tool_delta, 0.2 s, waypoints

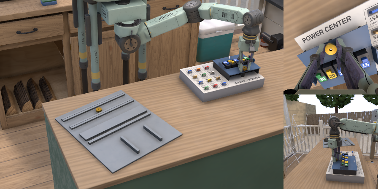R 506 1032 1761, 0 100 0, -100 0 2, 23. Base. Camera 2005, 1 56 83, 100 -2 0

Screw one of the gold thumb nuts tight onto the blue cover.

R500499500500500555477 B500500500
